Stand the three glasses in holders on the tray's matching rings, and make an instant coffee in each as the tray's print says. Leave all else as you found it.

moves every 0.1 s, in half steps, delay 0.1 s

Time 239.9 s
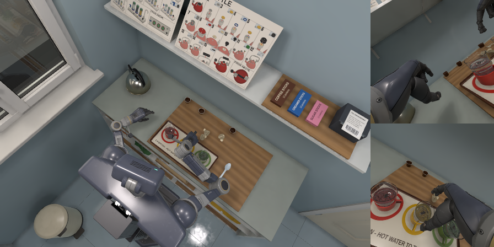C565 R530849381491598518562491578092t515493624i523600626m506601625r490540566l478539560e573833304 L468854425560571538440571462032t515486625i515421626m506456574r490460566l478461560e432870332

R501554498498498499500
R501544498
R499532497500500500500
R501516498
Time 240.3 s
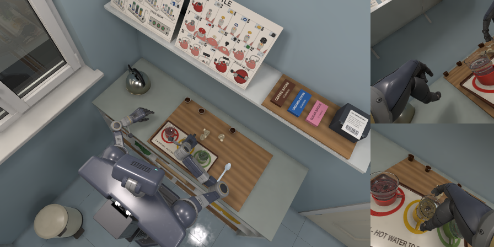C565 R530861381492598517561492579092t515493624i523600626m506601625r490540566l478539560e573838300 L468854425560571538440571462032t515486625i515421626m506456574r490460566l478461560e432870332

R499504497
hold
hold
hold
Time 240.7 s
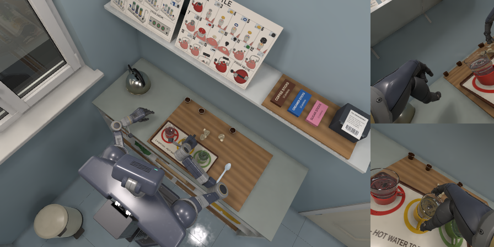C565 R530863381492598517562492578092t515493624i523600626m506601625r490540566l478539560e572839299 L468854425560571538440571462032t515486625i515421626m506456574r490460566l478461560e432870332

Rt500509500i500493500m500492500
Rt500513500i500489500m500488500
Rt500512500m500488500
Rt500511500i500491500m500488500
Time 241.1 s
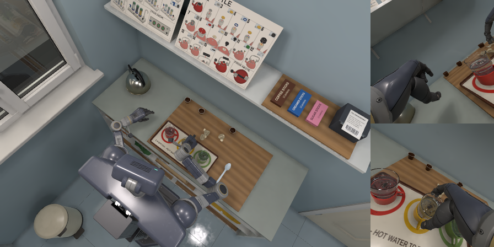C565 R530863381492598517562492578078t515501625i523593626m506594625r490540566l478539560e572839299 L468854425560571538440571462032t515486625i515421626m506456574r490460566l478461560e432870332

Rt500512500i500490500m500488500
R501500498i500490500m500490500
Rt500506500i500501500m500498500l501500499
Rt501519498i499496499m500494498r500500498l501500497
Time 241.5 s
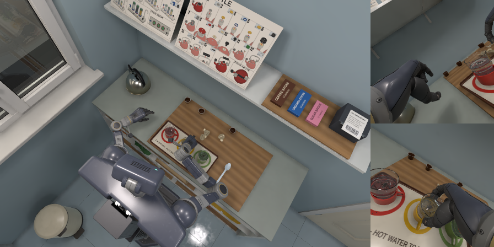C565 R531863381492598517562492578062t515508625i524585626m506584626r490540566l478539560e572839299 L468854425560571538440571462032t515486625i515421626m506456574r490460566l478461560e432870332

Rt502531495i499490499m500488497r500500497
Rt502533494i499486499m500485496
Rt501534493i499483499m500482496r500500497l501500497
Rm500481496r500500497
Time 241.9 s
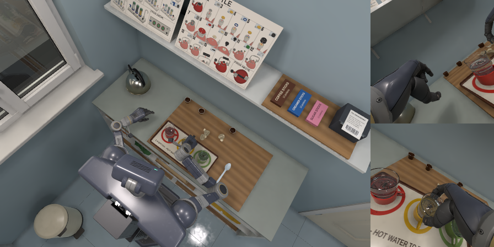C565 R530863381492598517562492578061t516510624i524586625m506585625r490540564l479539557e572839299 L468854425560571538440571462032t515486625i515421626m506456574r490460566l478461560e432870332

hold
Rr500500497l500500498
hold
Rr500501497l500500498
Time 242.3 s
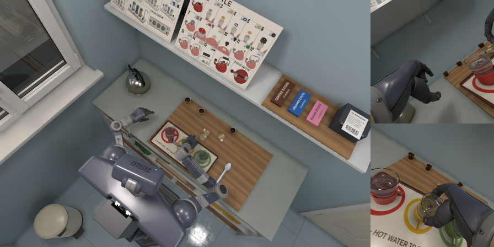C565 R531863381491598517562492578060t515510624i524585625m506585625r490540561l479539555e572839299 L468854425560571538440571462032t515486625i515421626m506456574r490460566l478461560e432870332

R499494497
R499486497r500501498l500501498
R499478497
R499474497
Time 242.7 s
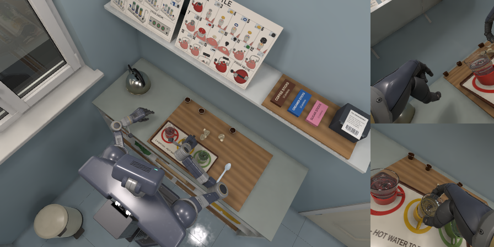C565 R531862381492598517562492578060t515510624i524585625m506585625r490540558l479540552e572839299 L468854426560571538440571462032t515486625i515421626m506456574r490460566l478461560e432870332

R499468497t503534493r500501499l500501499
R499462497e506478516
R494460504499500497500e502472528
R487460509496500494500r499502499l500501500e493468541
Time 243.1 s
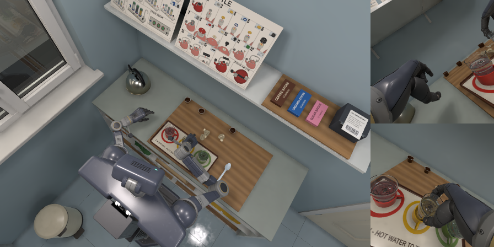C565 R530856381492598517562492578060t515510625i524585625m506585625r490541556l478541551e573836302 L468853425560571538440571462032t515486625i515421626m506456574r490460566l478461560e432870332

R474466516494500490500e482464556
R464474523491500487500t502536492i499483498m499480496e470462566
R461482526489500486500e462464564
R465486525489500486500e462468555
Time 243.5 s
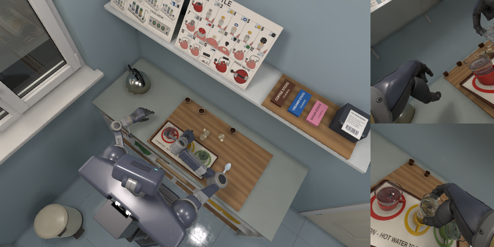C565 R526849385498599512561491579060t515510625i524585625m506585625r490543556l478542551e569828314 L468854425560571538440571462032t515486625i515421626m506456574r490460566l478461560e432870331

R470490521491500487500e465472545
R472494516493500488500e466478537
R478498514494500490500e470482530
R481498511493500492500e475484524
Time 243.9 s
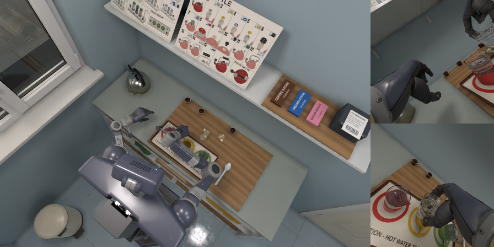C565 R519847390509600504560491579060t515510625i524585625m506584625r490543556l478542551e560822324 L468854426560571538440571462032t515486625i515421626m506456574r490460566l478461560e432870331

R485498508495500493500e480484519
R488498507496500494500e481488515
R489498504498500495500
R492496503498500495500
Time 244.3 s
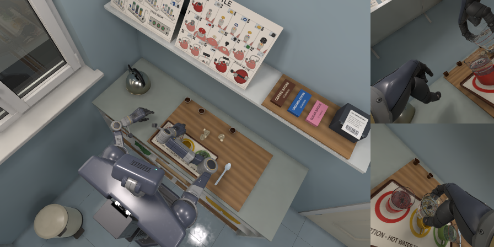C565 R515847393514599499560492580060t515510625i524585625m506584625r490543556l478542551e555819329 L468854426560571538440571462032t515486625i515421626m506456574r490460566l478461560e432870332

hold
hold
hold
hold
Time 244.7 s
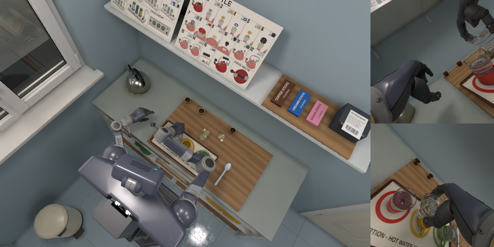C565 R514847393517599498560491580060t515510625i524585625m506584625r490543556l478542551e553818330 L468854426560571538440571462032t515486625i515421626m506456574r490460566l478461560e432870332

R499498497
hold
hold
R493496501497500496500
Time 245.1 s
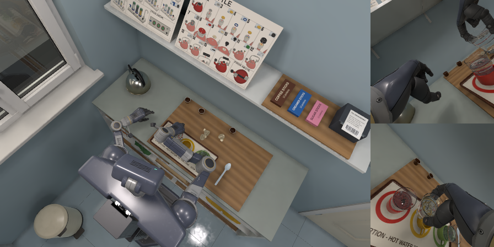C565 R514847393517599498560491580060t515510625i524585625m506584625r490543556l478542551e553818330 L468854426560571538440571462032t515486625i515421626m506456574r490460566l478461560e432870332

R487496505493500492500
R487496505492500489500
R492496503492500489500
R495496502492500489500
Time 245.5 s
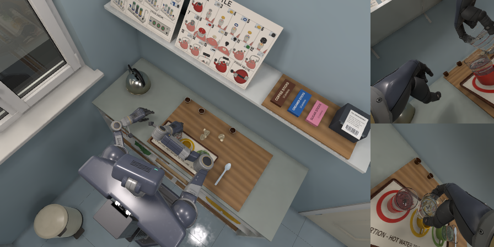C565 R512847394521598494559492580060t515510625i524585625m506584625r490543556l478542551e549816333 L468854426560571538440571462032t515486625i515421626m506456574r490460566l478461560e432870332

R496496500492500489500
R496494500494500490500
R496494500494500490500
R496496500495500491500
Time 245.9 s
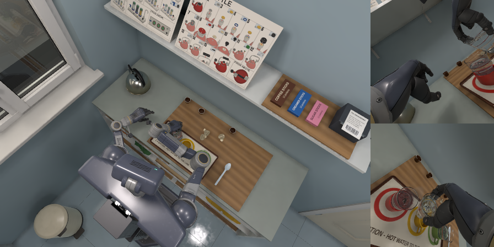C565 R512847395529595488559492581060t515510625i524585625m506584625r490543556l478542551e545813336 L468854426560571538440571462032t515486625i515421626m506456574r490460566l478461560e432870332

R496496500495500493500
R496496500495500493500
R498498499496500494500
hold
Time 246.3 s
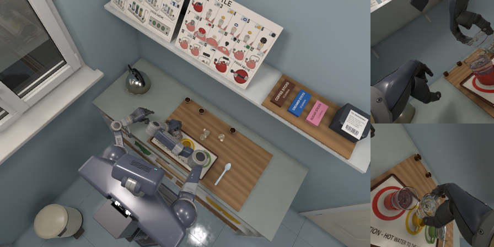C565 R511847396535592484558492581060t515510625i524585625m506584625r490543556l478542551e541811337 L468854426560571538440571462032t515486625i515421626m506456574r490460566l478461560e432870331

R499496497
hold
hold
hold
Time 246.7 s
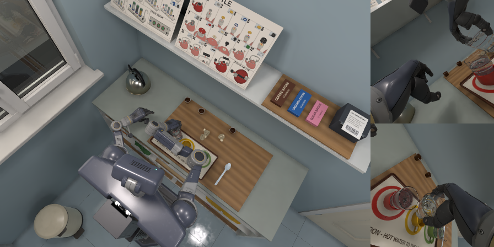C565 R511847396536592483558492581060t515510625i524585625m506584625r490543556l478542551e540811338 L468854426560571538440571462032t515486625i515421626m506456574r490460566l478461560e432870331

hold
R501496498498500499500
R498496499497500496500
R498498499497500496500
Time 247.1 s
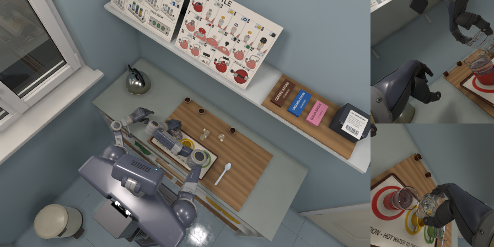C565 R511846396536592483558492581060t515510625i524585625m506584625r490543556l478542551e540811338 L468854426560571538440571462032t515486625i515421626m506456574r490460566l478461560e432870331

R499498497497500496500
R499496497499500497500
R499496497
hold
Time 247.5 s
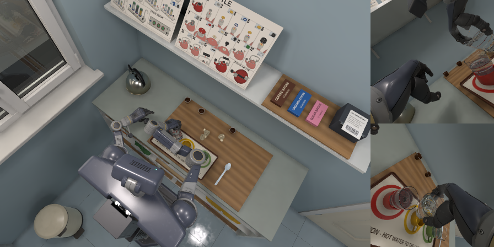C565 R510846396538590481558493581060t515510625i524585625m506584625r490543556l478542551e538810338 L468854426560571538440571462032t515486625i515421626m506456574r490460566l478461560e432870331

hold
hold
hold
hold
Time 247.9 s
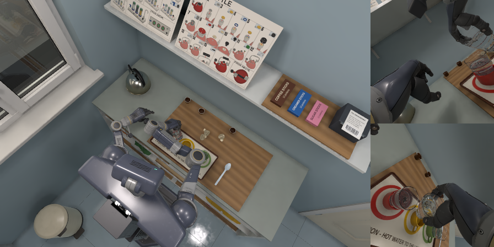C565 R510846396538590481558492581060t515510625i524585625m506584625r490543556l478542551e538810338 L468854426560571538440571462032t515486625i515421626m506456574r490460566l478461560e432870331

hold
hold
hold
hold
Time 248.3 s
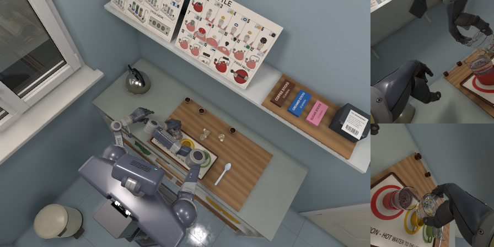C565 R510846396538590481558492581060t515510625i524585625m506584625r490543556l478542551e538811338 L468854426560571538440571462032t515486625i515421626m506456574r490460566l478461560e432870331

hold
hold
hold
hold
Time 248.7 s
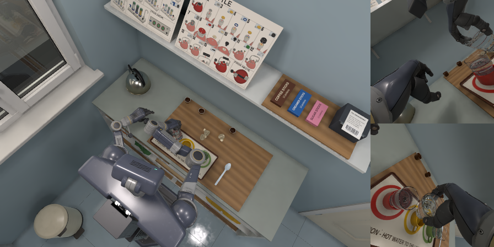C565 R510846396538590481558492581060t515510625i524585625m506584625r490543556l478542551e538811338 L468854426560571538440571462032t515486625i515421626m506456574r490460566l478461560e432870331

hold
hold
hold
hold
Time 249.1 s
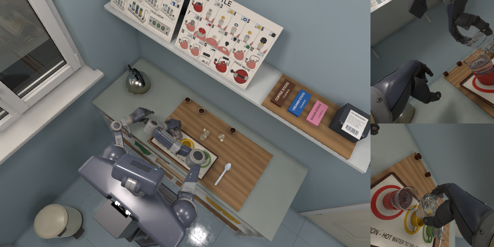C565 R510846396538590481558492581060t515510625i524585625m506584625r490543556l478542551e538811338 L468854426560571538440571462032t515486625i515421626m506456574r490460566l478461560e432870331

hold
hold
hold
hold
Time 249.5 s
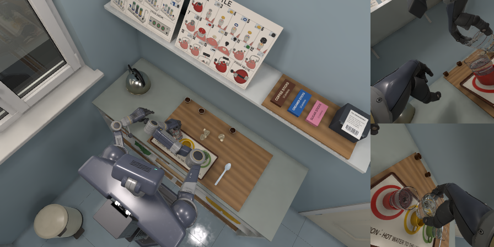C565 R510846396538590481558492581060t515510625i524585625m506584625r490543556l478542551e538811338 L468854426560571538440571462032t515486625i515421626m506456574r490460566l478461560e432870331

hold
hold
hold
hold
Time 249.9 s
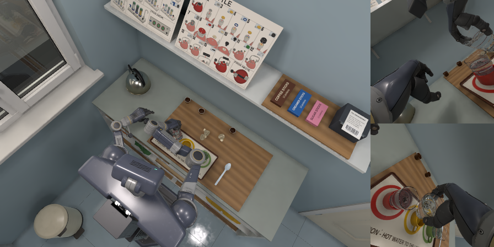C565 R510846396538590481558492581060t515510625i524585625m506584625r490543556l478542551e538811338 L468854426560571538440571462032t515486625i515421626m506456574r490460566l478461560e432870331

hold
hold
hold
hold
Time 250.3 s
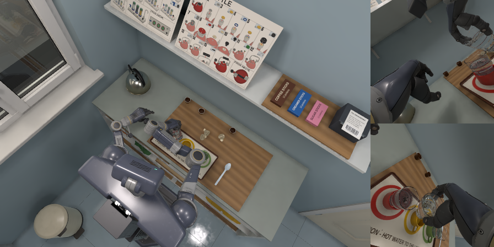C565 R510846396538590481558492581060t515510625i524585625m506584625r490543556l478542551e538811338 L468854426560571538440571462032t515486625i515421626m506456574r490460566l478461560e432870331

hold
hold
hold
hold
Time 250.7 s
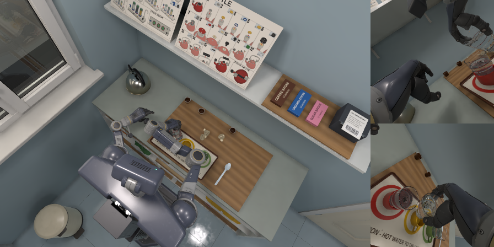C565 R510846396538590481558492581060t515510625i524585625m506584625r490543556l478542551e538811338 L468854426560571538440571462032t515486625i515421626m506456574r490460566l478461560e432870331

hold
hold
hold
hold
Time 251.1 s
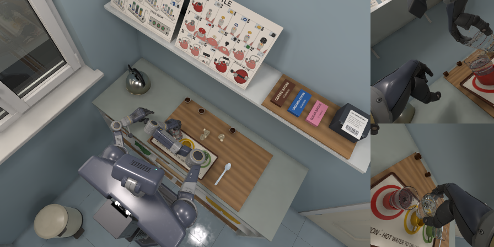C565 R510846396538590481558492581060t515510625i524585625m506584625r490543556l478542551e538811338 L468854426560571538440571462032t515486625i515421626m506456574r490460566l478461560e432870331

hold
hold
hold
hold
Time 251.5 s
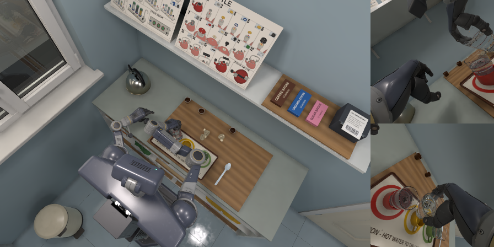C565 R510846396538590481558492581060t515510625i524585625m506584625r490543556l478542551e538811338 L468854426560571538440571462032t515486625i515421626m506456574r490460566l478461560e432870331

hold
hold
hold
R498498499499500497500
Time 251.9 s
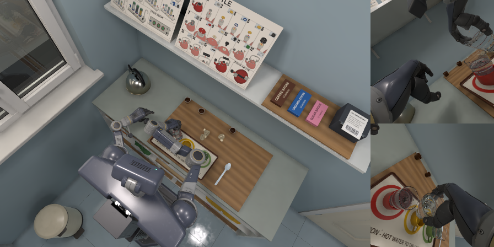C565 R510846396538590481558492581060t515510625i524585625m506584625r490543556l478542551e538811338 L468854426560571538440571462032t515486625i515421626m506456574r490460566l478461560e432870331

R496498500497500496500
R496498500496500494500
R496496498496500494500
R496496498495500496500
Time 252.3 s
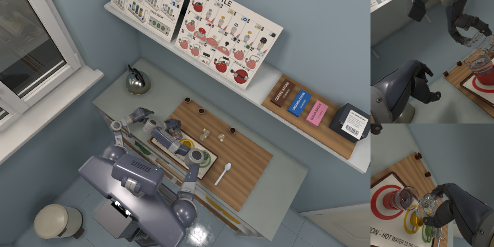C565 R510847397541589479558492581060t515510625i524585625m506584625r490543556l478542551e536810339 L468854426560571538440571462032t515486625i515421626m506456574r490460566l478461560e432870331

R498498499497500496500
hold
hold
hold
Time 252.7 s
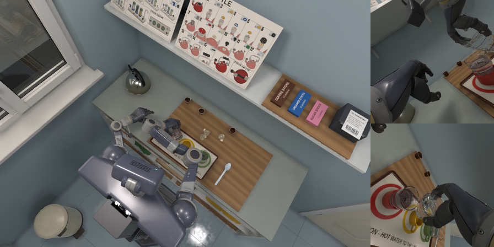C565 R509847397543587477558493581060t515510625i524585625m506584625r490543556l478542551e534809339 L468854426560571538440571462032t515486625i515421626m506456574r490460566l478461560e432870331

hold
hold
R499498497498500499500
hold
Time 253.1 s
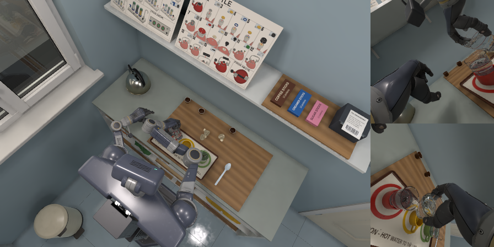C565 R509847397543587478558492581060t515510625i524585625m506584625r490543556l478542551e534809339 L468854426560571538440571462032t515486625i515421626m506456574r490460566l478461560e432870331

hold
hold
hold
hold
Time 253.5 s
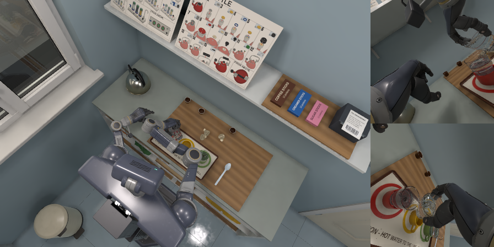C565 R509847397543587477558493581060t515510625i524585625m506584625r490543556l478542551e534809339 L468854426560571538440571462032t515486625i515421626m506456574r490460566l478461560e432870331

hold
hold
hold
hold
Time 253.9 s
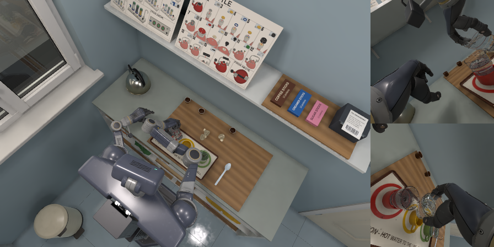C565 R509847397543587477558493581060t515510625i524585625m506584625r490543556l478542551e534809339 L468854426560571538440571462032t515486625i515421626m506456574r490460566l478461560e432870331

hold
hold
hold
hold
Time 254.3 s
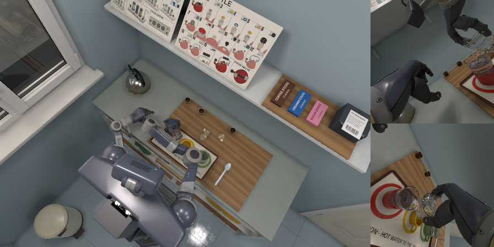C565 R509847397543587477558493581060t515510625i524585625m506584625r490543556l478542551e534809339 L468854426560571538440571462032t515486625i515421626m506456574r490460566l478461560e432870331

hold
hold
hold
hold
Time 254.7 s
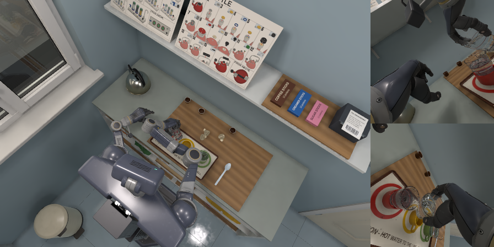C565 R509847397543587477558493581060t515510625i524585625m506584625r490543556l478542551e534809339 L468854426560571538440571462032t515486625i515421626m506456574r490460566l478461560e432870331

hold
hold
hold
hold
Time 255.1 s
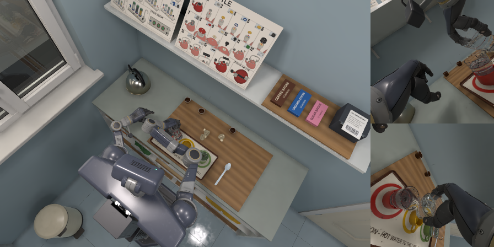C565 R509847397543587477558493581060t515510625i524585625m506584625r490543556l478542551e534809339 L468854426560571538440571462032t515486625i515421626m506456574r490460566l478461560e432870331

hold
hold
hold
hold
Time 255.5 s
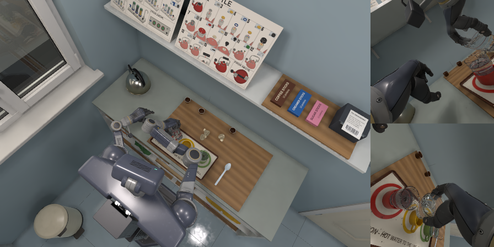C565 R509847397543587477558493581060t515510625i524585625m506584625r490543556l478542551e534809339 L468854426560571538440571462032t515486625i515421626m506456574r490460566l478461560e432870331

hold
hold
hold
hold
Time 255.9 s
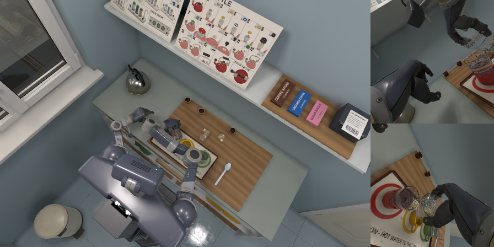C565 R509847397543587477558493581060t515510625i524585625m506584625r490543556l478542551e534809339 L468854426560571538440571462032t515486625i515421626m506456574r490460566l478461560e432870331

hold
hold
hold
hold
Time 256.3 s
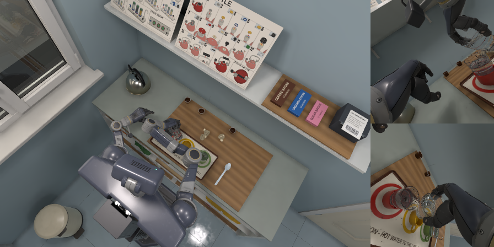C565 R509847397543587477558493581060t515510625i524585625m506584625r490543556l478542551e534809339 L468854426560571538440571462032t515486625i515421626m506456574r490460566l478461560e432870331

hold
hold
hold
hold
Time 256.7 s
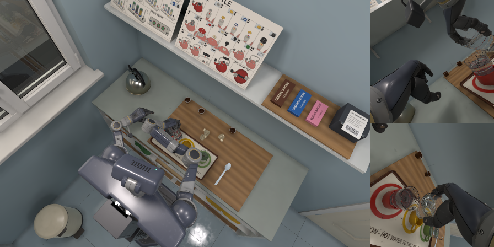C565 R509847397543587477558493581060t515510625i524585625m506584625r490543556l478542551e534809339 L468854426560571538440571462032t515486625i515421626m506456574r490460566l478461560e432870331

hold
hold
hold
R503496495504500502500
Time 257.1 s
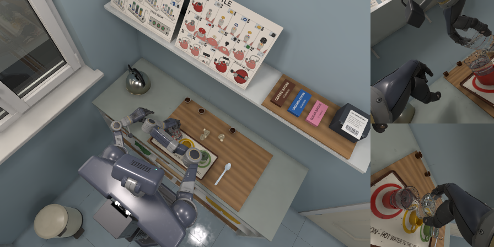C565 R509847397543587477558493581060t515510625i524585625m506584625r490543556l478542551e534809339 L468854426560571538440571462032t515486625i515421626m506456574r490460566l478461560e432870331

R506494492506500505500
R506496492506500510500
R505498494506500510500
R503498493505500507500e518500495
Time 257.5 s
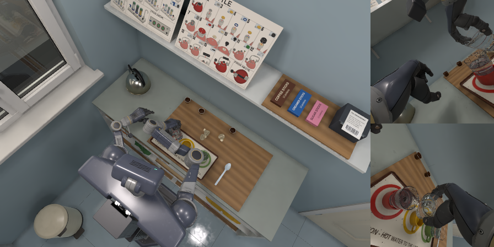C565 R510846396540590480558492581060t515510625i524585625m506584625r490543556l478542551e537810338 L468854426560571538440571462032t515486625i515421626m506456574r490460566l478461560e432870331

R503496495505500504500
R502496496
hold
hold
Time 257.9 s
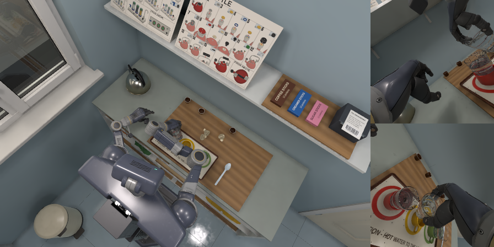C565 R511847396536592483558492581060t515510625i524585625m506584625r490543556l478542551e540811338 L468854426560571538440571462032t515486625i515421626m506456574r490460566l478461560e432870332

hold
hold
hold
hold
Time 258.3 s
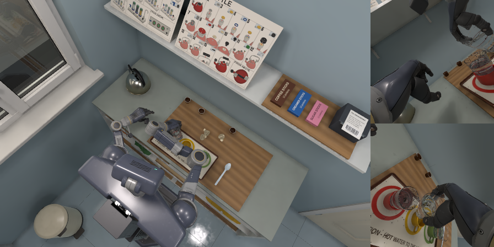C565 R511847396536592483558492581060t515510625i524585625m506584625r490543556l478542551e540811338 L468854426560571538440571462032t515486625i515421626m506456574r490460566l478461560e432870332

hold
R503496495505500504500
R506496492508500511500
R512496490511500514500
